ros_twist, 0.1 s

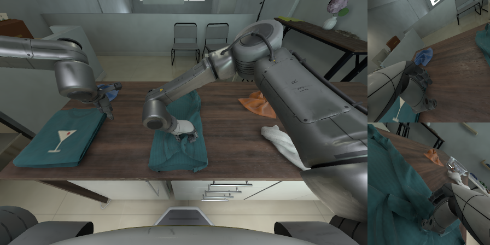R 465 0 882, 0 0 -100, 32 -95 0, 30, tips 15 27 134, 25 74 135, 6 73 135, -11 75 131. L 515 322 1004, 0 0 -100, -82 -57 0, 40, tips 14 -23 134, 25 -79 135, 6 -78 135, -11 -79 131. Base. Head 0 49. Camera 134 3 1377, 66 0 -75, 0 -100 0

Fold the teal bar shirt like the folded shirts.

right_twist: {linear: {x: 0.001, y: 0.000, z: 0.062}, angular: {x: 0.00, y: 0.00, z: 0.00}}
right_gripper: {position: 0.033}
right_thumb: {thumb_x: -0.001, thumb_y: -0.016, thumb_z: 0.002}
right_index: {index_x: 0.002, index_y: 0.013, index_z: -0.002}
right_middle: {middle_x: 0.000, middle_y: 0.031, middle_z: 0.000}
right_ring: {ring_x: 0.000, ring_y: 0.026, ring_z: -0.007}
left_twist: {linear: {x: 0.000, y: 0.000, z: 0.000}, angular: {x: 0.00, y: 0.00, z: 0.00}}
left_gripper: {position: 0.040}
left_thumb: {thumb_x: 0.000, thumb_y: 0.000, thumb_z: 0.000}
left_index: {index_x: 0.000, index_y: 0.000, index_z: 0.000}
left_middle: {middle_x: 0.000, middle_y: 0.000, middle_z: 0.000}
left_ring: {ring_x: 0.000, ring_y: 0.000, ring_z: 0.000}
cmd_vel: {linear: {x: 0.000, y: 0.000}, angular: {z: 0.00}}
head: {pan: 0.00, tilt: 0.00}
